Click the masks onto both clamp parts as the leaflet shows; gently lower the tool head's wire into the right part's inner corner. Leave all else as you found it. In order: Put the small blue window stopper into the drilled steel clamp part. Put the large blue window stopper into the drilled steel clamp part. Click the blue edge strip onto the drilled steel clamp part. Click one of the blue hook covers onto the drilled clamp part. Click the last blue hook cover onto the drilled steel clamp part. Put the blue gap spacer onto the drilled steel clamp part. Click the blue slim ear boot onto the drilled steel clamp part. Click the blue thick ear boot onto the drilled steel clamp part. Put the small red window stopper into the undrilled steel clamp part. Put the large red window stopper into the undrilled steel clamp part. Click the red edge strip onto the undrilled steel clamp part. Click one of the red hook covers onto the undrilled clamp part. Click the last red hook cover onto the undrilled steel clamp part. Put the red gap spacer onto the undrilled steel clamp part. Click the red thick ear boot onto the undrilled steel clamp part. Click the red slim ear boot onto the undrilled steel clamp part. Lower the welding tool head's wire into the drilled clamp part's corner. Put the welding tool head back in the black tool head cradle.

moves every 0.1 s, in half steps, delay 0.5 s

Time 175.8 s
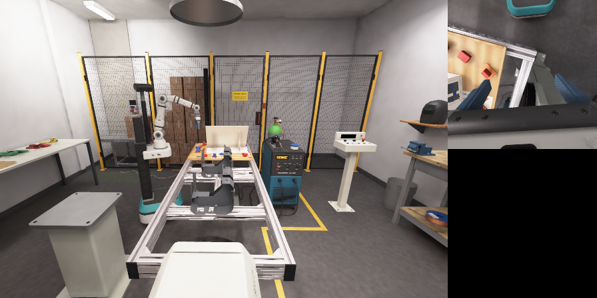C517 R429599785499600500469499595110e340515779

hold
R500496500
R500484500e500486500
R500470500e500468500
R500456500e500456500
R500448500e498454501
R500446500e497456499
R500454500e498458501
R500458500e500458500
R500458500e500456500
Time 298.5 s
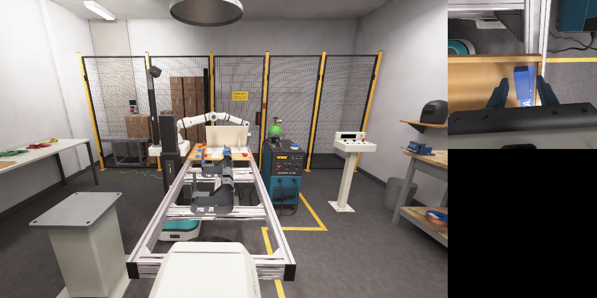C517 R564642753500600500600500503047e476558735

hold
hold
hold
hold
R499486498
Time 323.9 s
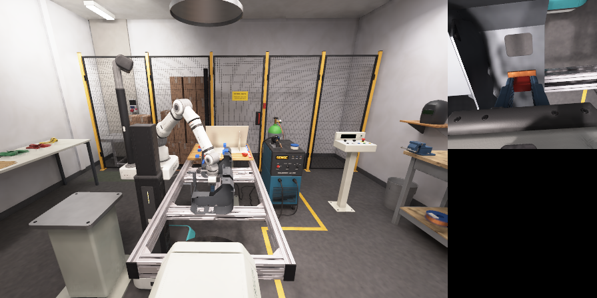C517 R480652510500600500505500600027e435520546

hold
hold
hold
hold
R499500503500500500513
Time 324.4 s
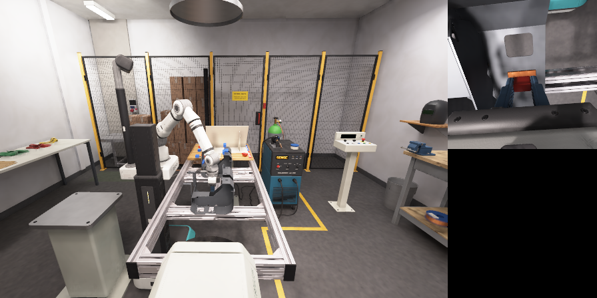C517 R480653510500600500505500600027e435520545

hold
hold
R500500500
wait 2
R500486500
R497472504
R490452520
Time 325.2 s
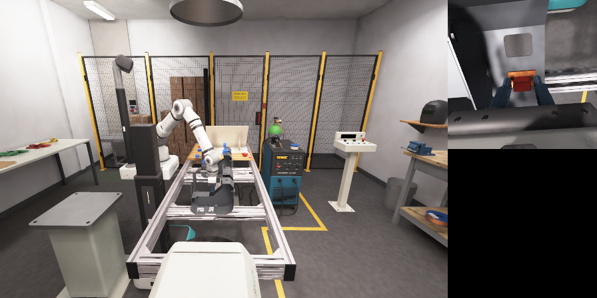C517 R480653510500600500505500600040e435520546

R481438540
R471436565500502500500
R462442584500504500511
R461448596500506500500
R464450597500508500500
R465454598500508500500
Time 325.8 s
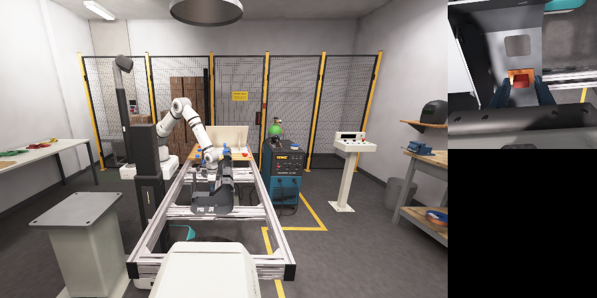C517 R479646512500600500505500600040e431513550

R467456599503508501500
R471456602503508501500
R473456603502508499500
R476458604500508500500
R477460606501510502500
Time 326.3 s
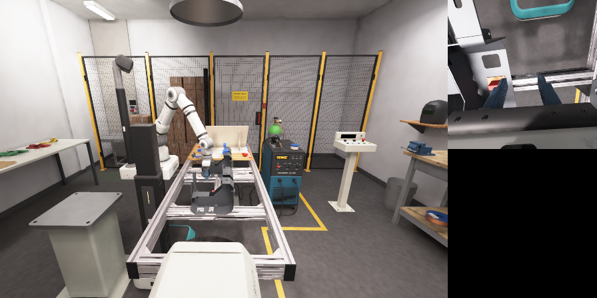C517 R469631535500600499510501599051e419498567

R478462608503510501500
R478464608502508499500
R477468610502508499500
R479472610503508501500
R479476611503508501500
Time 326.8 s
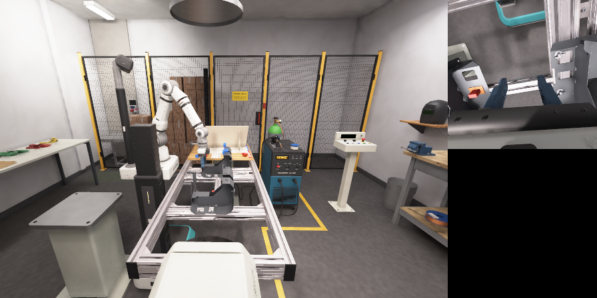C517 R461620561500600499517501598051e405488584

R478480612503508501500
R478482614502508499500
R478486614503508501500
R478488614503508501500
R478490614503508501500
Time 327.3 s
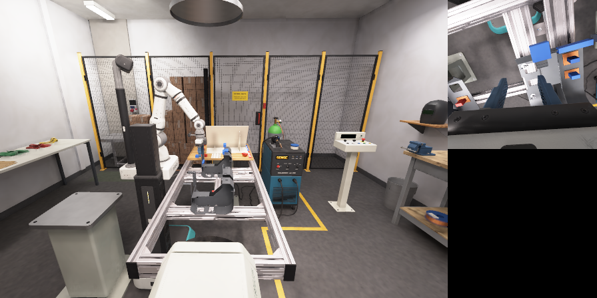C517 R455612589500600499525501597051e391484594

R478494614503508501500
R479496616503510501500
R480498618503510501500
R480500618502508499500
R482504617502508499500
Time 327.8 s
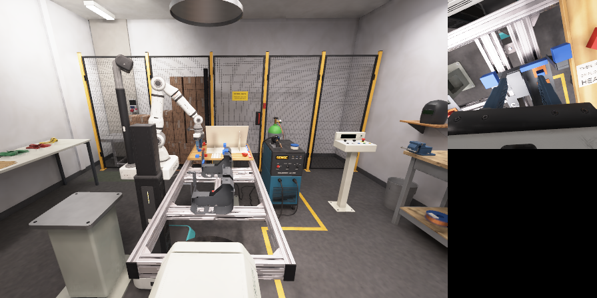C517 R449608617500600499532501595051e385483599

R482506617503508501500
R484508616503508501500
R486510617503508501500
R488510616503508501500
R491512617503508501500
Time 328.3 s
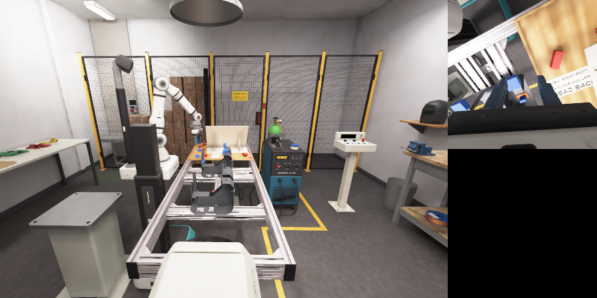C517 R443607646501600499539501592051e389484607

R494514618503508501500
R496516619503510501500
R500516617502510499500
R503516615502508499500
R508518616502508499500
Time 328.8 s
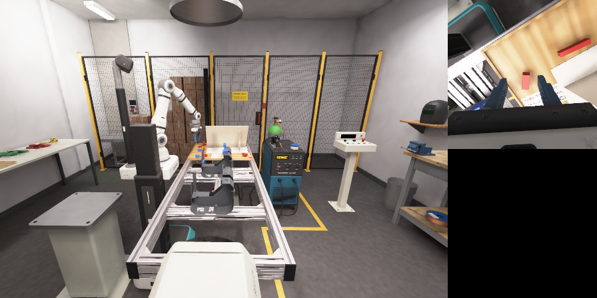C517 R439609673500600499545501589051e394488620

R512520616503508501500
R516520614503508501500
R518520613500508500500
R521520611500508500500
R525522610502508499500
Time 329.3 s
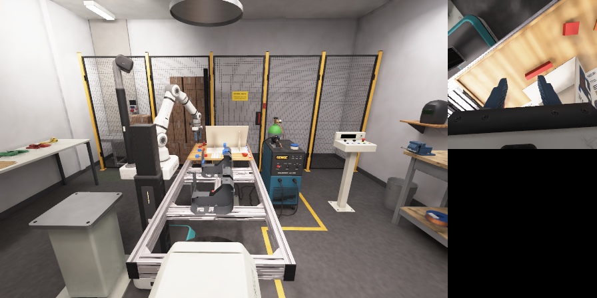C517 R438613705500600499553500585051e401499643

R529522608502508499500
R531524603502506499500
R528528588
R523530569502502499500
R514528540
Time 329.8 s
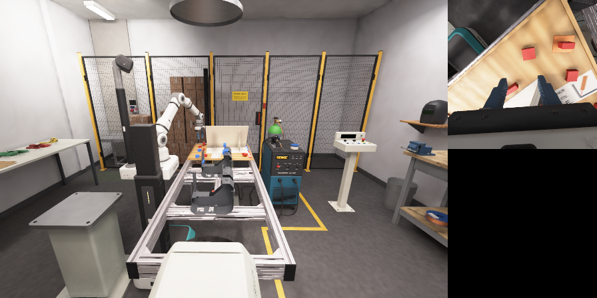C517 R442618735500600499559501581051e407517663

R508524516
hold
R500504500
hold
hold
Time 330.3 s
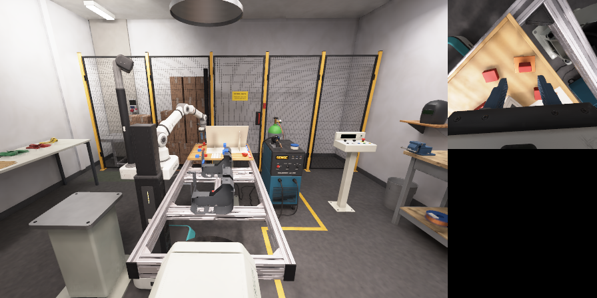C517 R448625757500600499562501578051e412539677

R498506496
R495514494
R492530493
R493540494
R496544495501500502500
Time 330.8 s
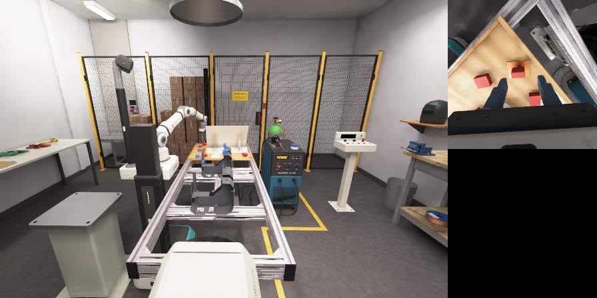C517 R448628758500600500562500578051e412540677

R499534498
R500524500
R500516500
hold
hold
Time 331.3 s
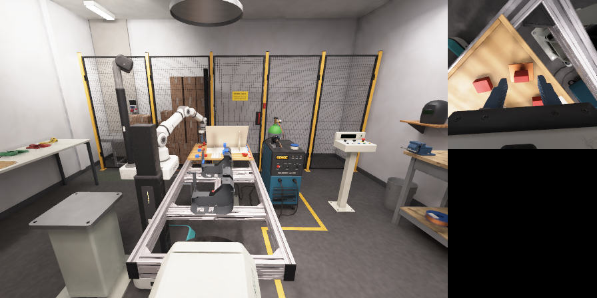C517 R447635757500600500562500578051e412541678

R499498498500500500460
R500500500500500500460
R500500500500500500460
R500500500500500500460
R500498500500500500460
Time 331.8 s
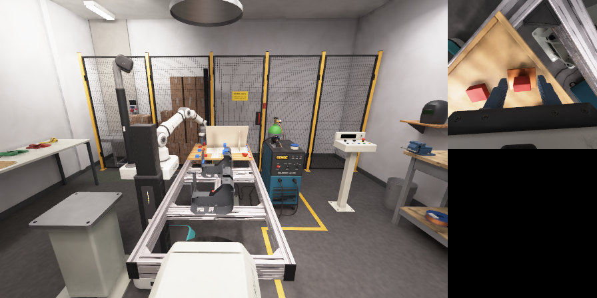C517 R447640757500600500562500578051e412543679

hold
hold
hold
hold
hold
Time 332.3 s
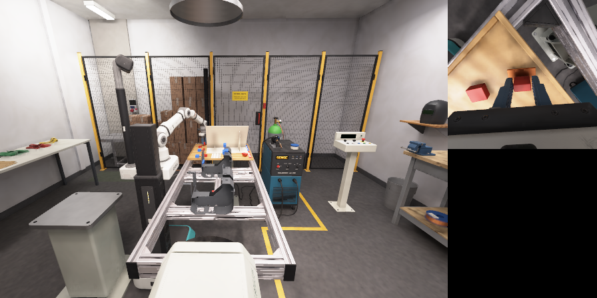C517 R447639757500600500562500578028e412543679

R499486498
R498472492
R494458472
R487452449500498500500
R481452423500496500500
R476458403500494500500
R476464392500494500500
R478468391498492501500
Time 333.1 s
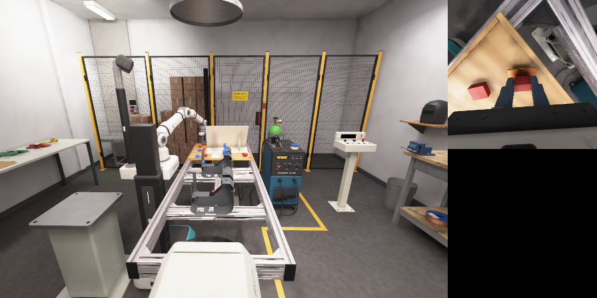C517 R447636756500600500562500578027e412538677

R481470389498492501500
R486470390498492501500
R489470388498492501500
R492470389497492499500
R495472390497492499500
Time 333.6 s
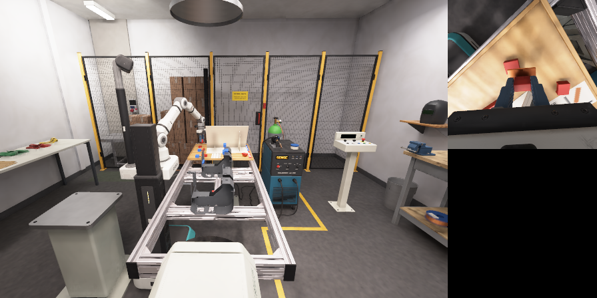C517 R442625733500600501559499581027e407514660

R496472389498490501500
R501472389498490501500
R505472387500492500500
R507474388500492500500
R510476389498492501500
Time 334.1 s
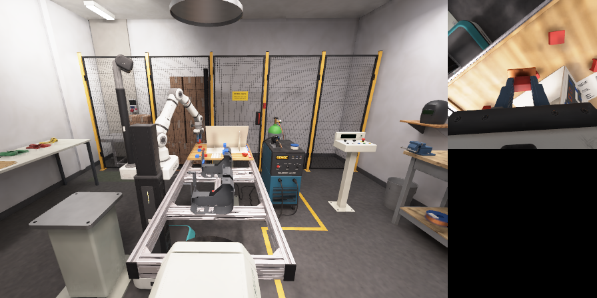C517 R439618705500600500553500585027e402498641

R514476389497492499500
R518478388497492499500
R520478387497492499500
R522480388498492501500
R523484390498492501500
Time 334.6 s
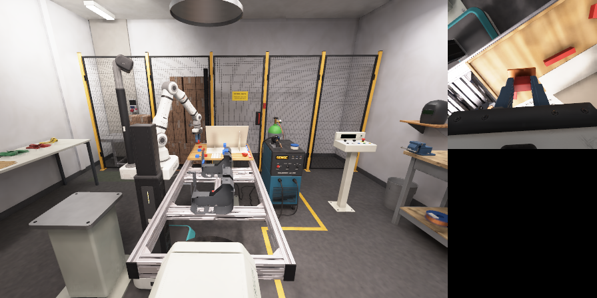C517 R440611676500600501546499589027e396488620

R524486387497492499500
R526488386497490499500
R527490388497490499500
R527494388497492499500
R529496387497492499500
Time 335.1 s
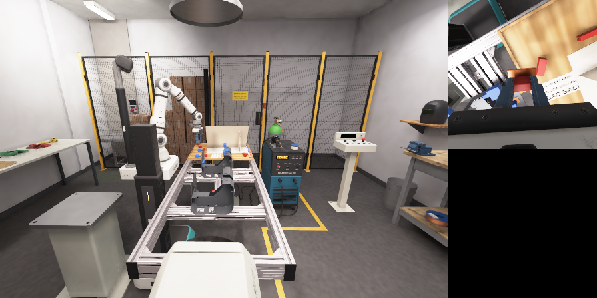C517 R444606647499600501539499592027e388484605

R529500387497492499500
R529504387498492501500
R529508387498492501500
R528512385497490499500
R528516385497490499500
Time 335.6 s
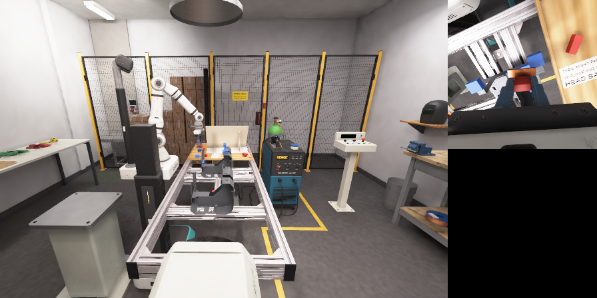C517 R451604618500600501532499595027e384483598

R526520386497492499500
R525524389498492501500
R523528390496492502500
R523532390496492500500
R521536390497492499500
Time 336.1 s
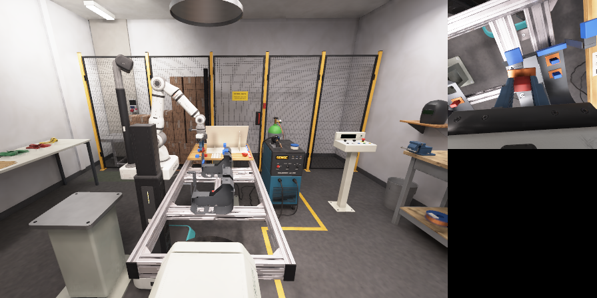C517 R458606589500600501524499597027e391484593

R517542390500490500500
R515544391498490501500
R513548392498492501500
R511550396497492499500
R506554395497492499500
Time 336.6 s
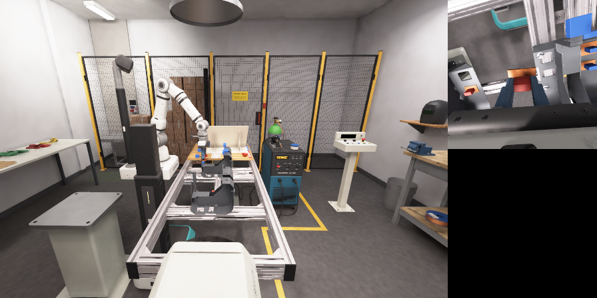C517 R463613564500600500518500598027e402487585

R502556397498492501500
R500562401500494500500
R497566409500494500500
R497566428
R499560450497498499500
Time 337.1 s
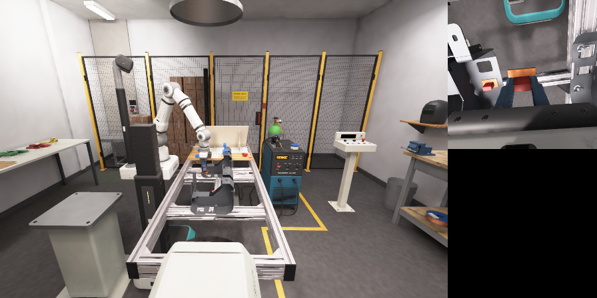C517 R466626534500600501509500600027e417497565

R499548474
R499532489
R501516497
hold
hold
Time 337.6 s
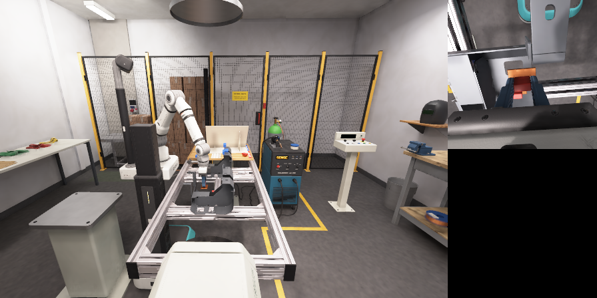C517 R466642513500600501505499600027e424510549

hold
R498500501
R496504502
R496506502
R496508502
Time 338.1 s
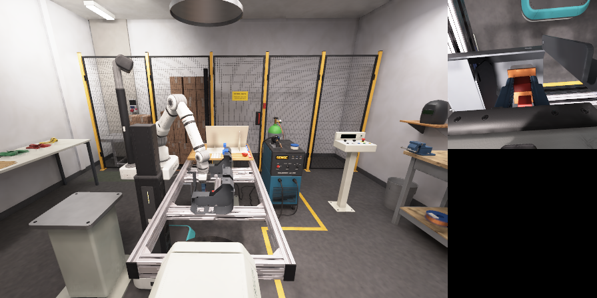C517 R466648510500600500505500600027e426513546

R498508501
R498508501
R500508500
R500508500
R500508500
R500506500
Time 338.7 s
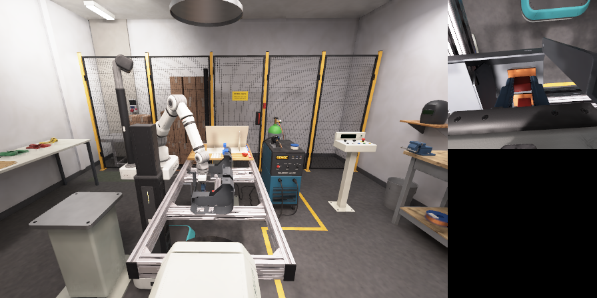C517 R465650511500600500505500600027e427513546

R500506500
R500498500
hold
hold
hold
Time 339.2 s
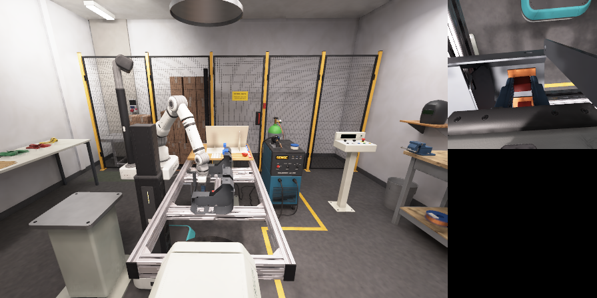C517 R465652511500600500505500600027e428515545

hold
hold
R500500500500500500513
hold
hold
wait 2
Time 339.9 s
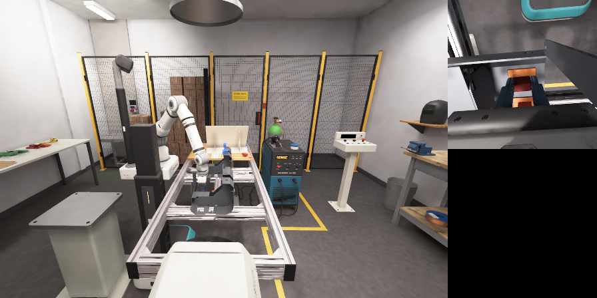C517 R465652511500600500505500600027e428515545

hold
R499486503
R501470506
R508454521
R514446540
R523446569501502497500
R528452593500502496540
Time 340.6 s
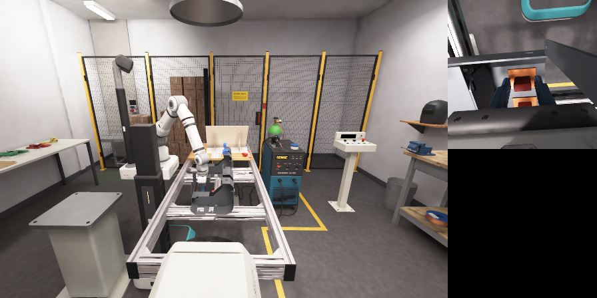C517 R465652511500600500505500600040e427514545

R523460606500500496540
R518462609499500494540
R510462610501500493540
R504462611501500493540
R497464612501500493540
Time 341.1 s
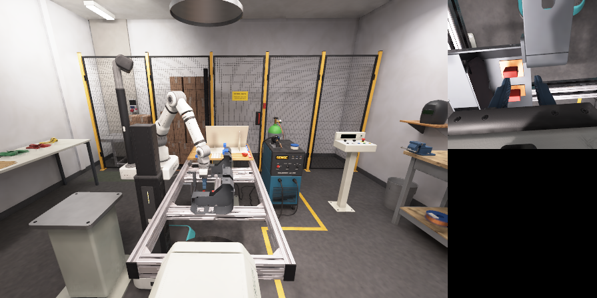C517 R468640521501600500505500600040e424505557

R493464612501500493539
R490462611501502493500
R488464610502502495500
R488466610502500495500
R487466612501500493500
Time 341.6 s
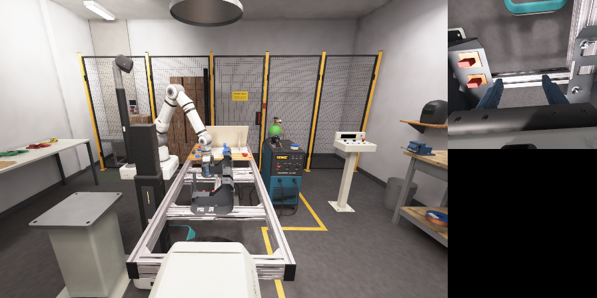C517 R471630550507600499506501600075e417494575

R485466613501500493500
R485470613502500495500
R484472611502500495500
R484474611501500493500
R481476615501500493500
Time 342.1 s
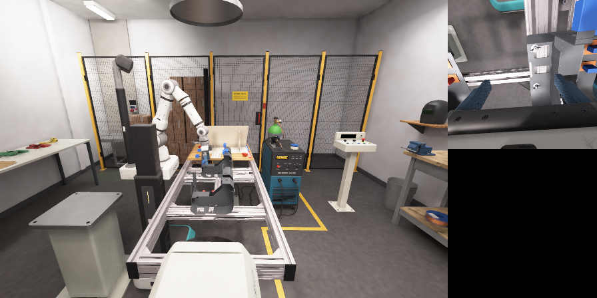C517 R468621578512599499506501600110e404487590

R479480616502500495500
R481482615502500495500
R481486615502500495500
R480490618502500495500
R480496618502500495500
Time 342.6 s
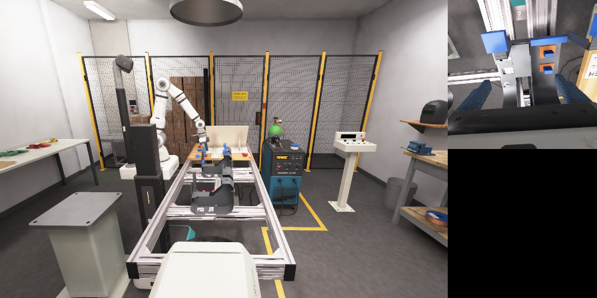C517 R463613607519598498507501600110e392484599

R479502616502500495500
R479506616502502495500
R480512618502502495500
R482518617501500493500
R484524616
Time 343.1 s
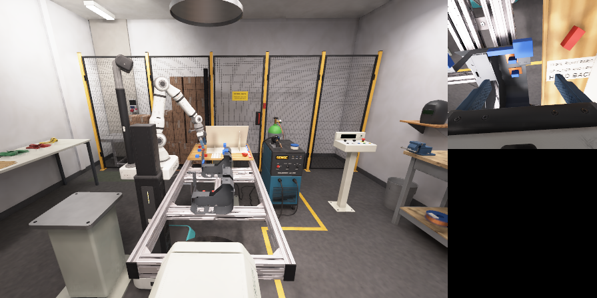C517 R457609636524597497507501600110e389484605

R486526615500500496500
R491532613499500494500
R497536612501500493500
R505538610502500495500
R512540605502500495500
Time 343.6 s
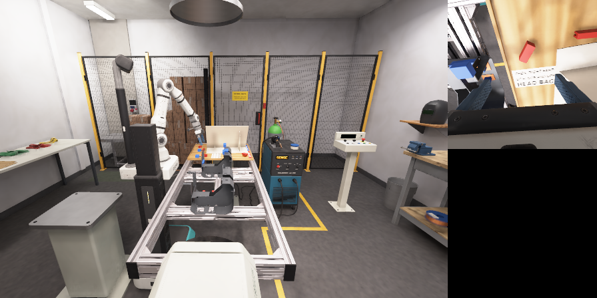C517 R452611663529596497509500600110e393487617

R513542589
R513542569
R510536540
R506528517
R502514504
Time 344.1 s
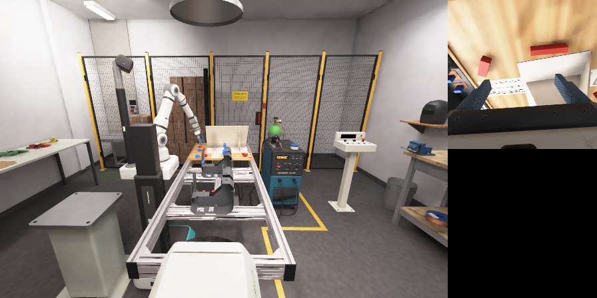C517 R450620695534594497509500600110e400499643

R500504500
hold
hold
R496506497
R492514493
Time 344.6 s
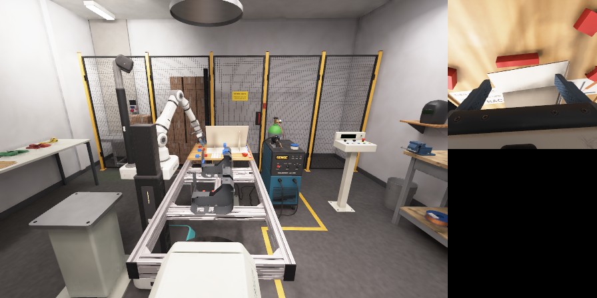C517 R452630707535593497509500600110e403506652

R487528491499498498500
R485538492
R489540494
R496534497
R502524499
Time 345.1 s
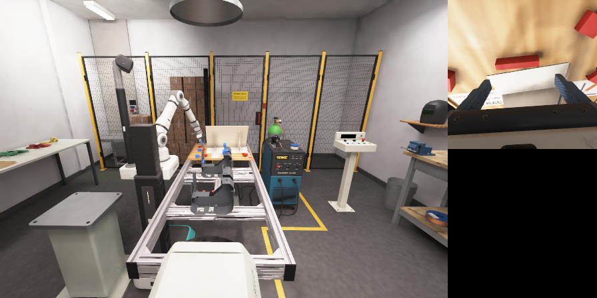C517 R452631706535593497509500600110e403506653

R502516499
hold
hold
R500500500
R500500500500500500460
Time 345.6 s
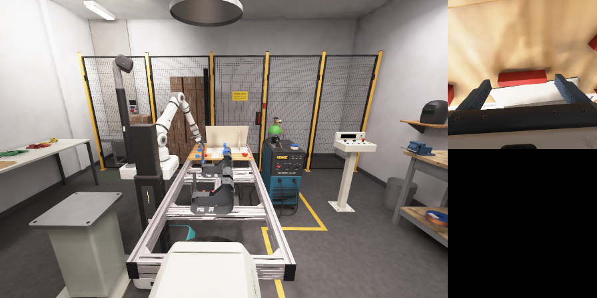C517 R450640705536593497508500600110e405510657

R500500500500500500460
R500500500500500500460
R500500500500500500460
R500500500500500500460
R500498500500500500460
R500498500500500500490
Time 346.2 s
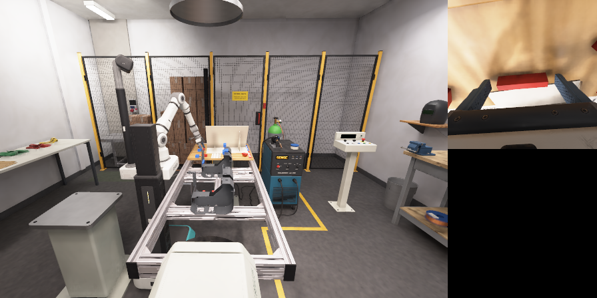C517 R450641705536593497508500600105e405511657

R500500500500500500490
R500500500500500500490
hold
hold
hold
hold
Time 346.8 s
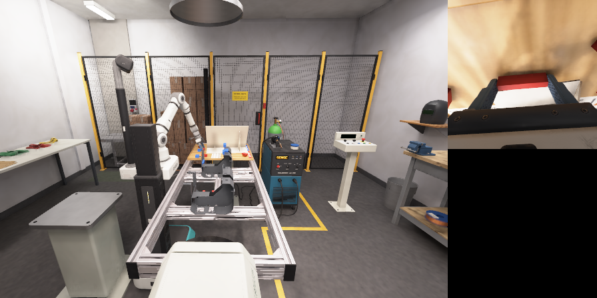C517 R450641705536593497508500600083e405511657

R499488498
R499476498
R502462495
R506456489
R515468471
R524486453
R539498433
R550502419
R559502415
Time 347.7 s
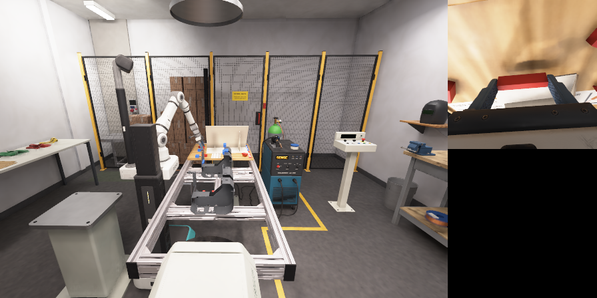C517 R450634704536593497508500600083e403507653

R563502417
R566500420
R566498425
R561496436
R550498448
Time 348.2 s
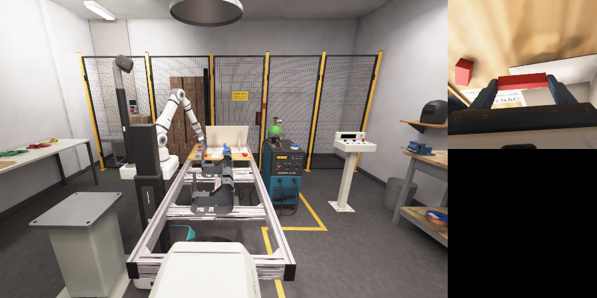C517 R461633687536593497508500600083e409502644

R534510464
R521524479
R509528491
R504522498
R498510501
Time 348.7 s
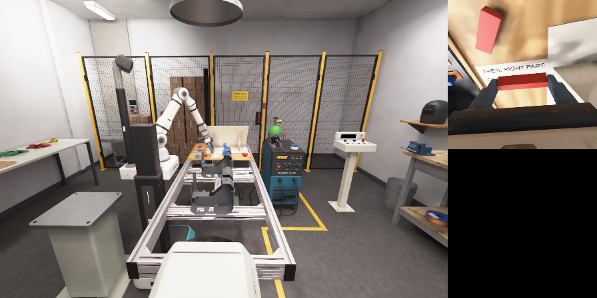C517 R477633669536593497508500600083e417501634

R498504501
hold
hold
hold
R500502500
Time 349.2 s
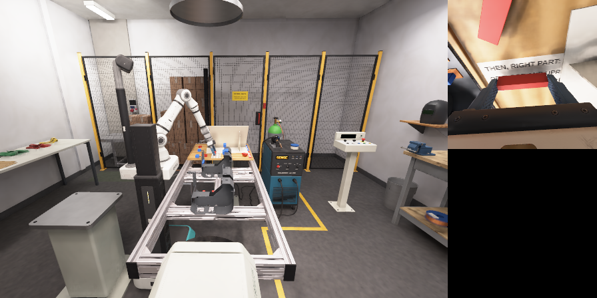C517 R480638667536593497508500600083e421504636

R500508500
R500510500
R500510500
R500510500
R500510500
R500510500
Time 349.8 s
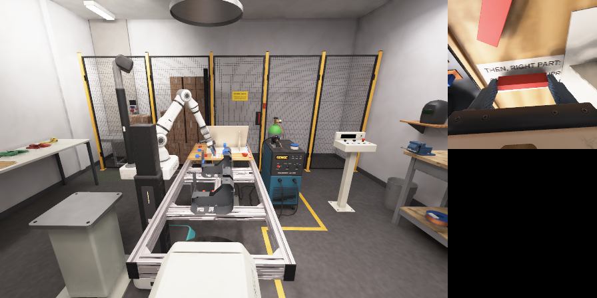C517 R480639667536593497508500600083e422505636

R500500500
hold
hold
hold
hold
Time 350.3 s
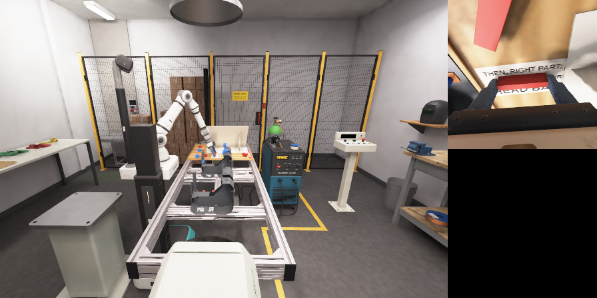C517 R480641667537593497508500600083e423506637

hold
R502500499500500500515
hold
hold
hold
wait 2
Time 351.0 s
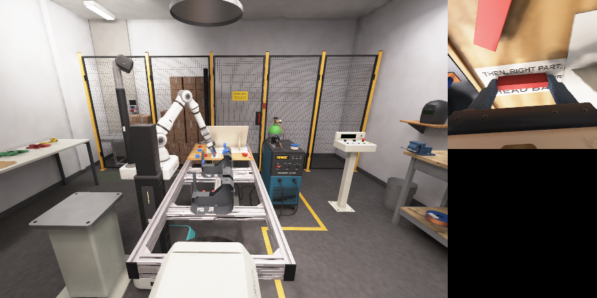C517 R480641667536593497508500600083e423506637

R499486498
R499474498500502500500
R497470499504510503500
R498478501509520505500
R501484502511528506500
R500488500512534507460
